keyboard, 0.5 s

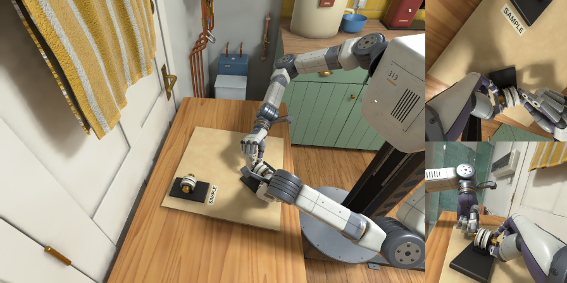R 132 668 536, -6 70 -71, -63 -57 -52, 8, tips 14 30 124, 15 64 125, 7 43 71, -10 40 63, -21 39 57. L 166 672 481, 27 37 89, 33 -90 28, 8, tips 16 -30 124, 20 -62 126, 6 -43 72, -10 -40 63, -21 -39 57. Camera 730, -3 71 70, 100 4 0

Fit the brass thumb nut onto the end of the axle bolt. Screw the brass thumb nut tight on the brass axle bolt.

R> x8 thumb 1 9 -3 index 2 -8 -3 middle 0 0 -5 ring 0 0 -3 little 0 0 -3 L> d1 r2 k14 j17 x8 middle 1 0 -4 ring 0 0 -4 little 0 0 -3
